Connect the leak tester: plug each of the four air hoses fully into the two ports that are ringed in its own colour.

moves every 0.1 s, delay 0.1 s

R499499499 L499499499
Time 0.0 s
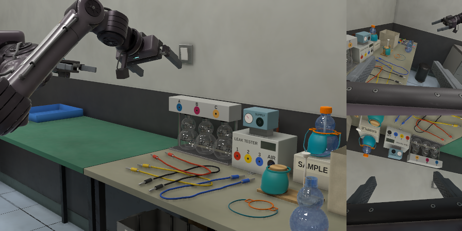C511 R492529560549550572413522544110e417539466 L417539680581507441442487419110e294549681

R499497499 L499497499
R499491500e501491500 L499491499e501492500
R499483500e500483500 L499483499e501483500
R499477499e500477500 L499477500e501477500
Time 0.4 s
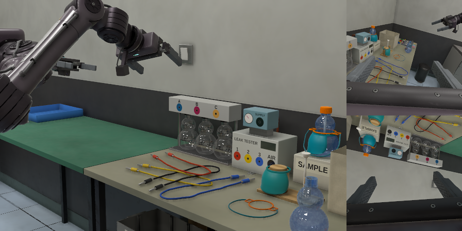C511 R492525560549550572413522544110e417535466 L418535680581507441443486419110e294546681

R499473499e503475500 L499473499e501477501
R499473499e504476500 L499472499e501478501
R499477499e502479500 L499477499e501479501
R499480499e500479500 L499480500e501480500
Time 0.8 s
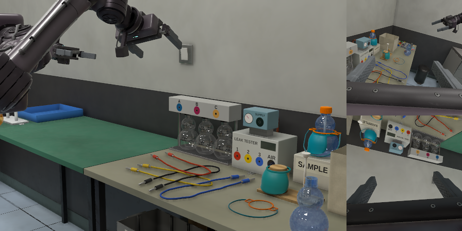C511 R492514560549550572413521544110e418525466 L418523680581507441443487419110e294536681

R499480499e500479500 L499480500e500480500
R499480499e501480500 L498480499e500481500
R499482499e500482500 L498482499e500482500
R499487499e497484500 L499487499e500483499
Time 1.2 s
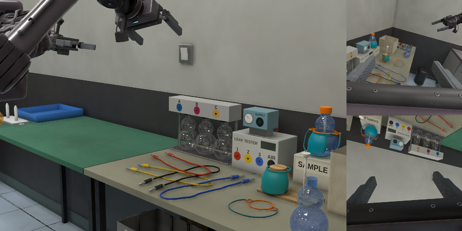C511 R492506560549550572413521544110e418516466 L417515680581507441442486419110e294527681

Re497491500 Le500490499
hold
hold
hold
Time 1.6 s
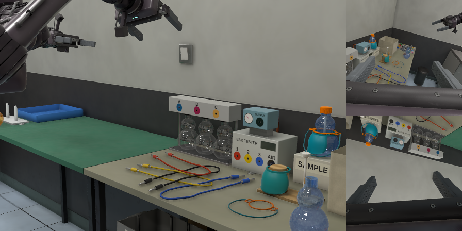C511 R492505559549550572413522544110e417514466 L417514680581507441443486419110e294525681

hold
B501499501
B505493507
R499499500 B512483517
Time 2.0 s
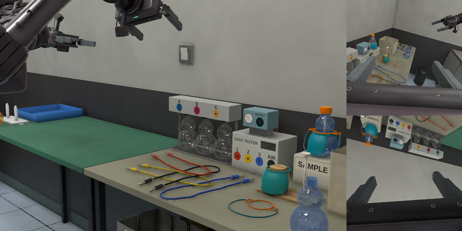C511 R493504560548550572413522544110e419514466 L417514680581507442443487419110e294525680

B520471528
B527462538
B532456544
B535452548
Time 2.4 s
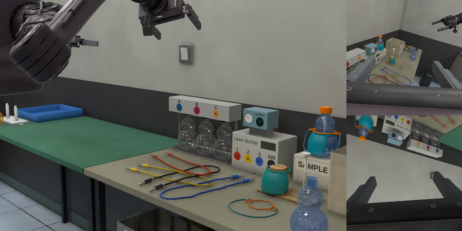C511 R512505572540550577408521534110e448514471 L424514683587507451452487413110e301525670

B536452549
B534455547
B530460541
B524467533
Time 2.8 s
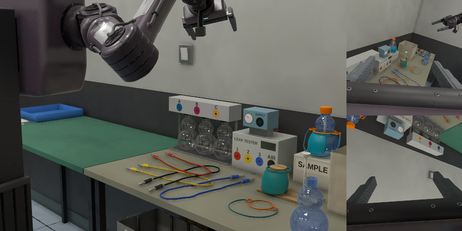C511 R535505592529550582404521521110e485514482 L433514689593507464465486407110e312525658

B517476524
B509487513
hold
hold
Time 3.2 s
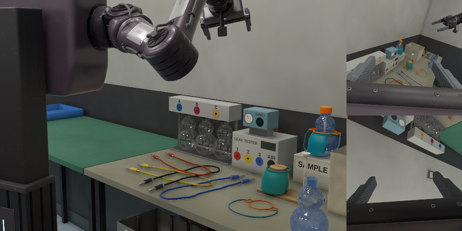C511 R542505599525550583404521516110e497514487 L435514691595507468469486406110e315524654

hold
hold
hold
hold
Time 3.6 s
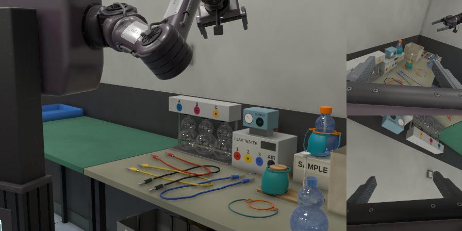C511 R541504599525550583404522516110e497514487 L433514691595507468469486406110e315525655

hold
hold
hold
hold
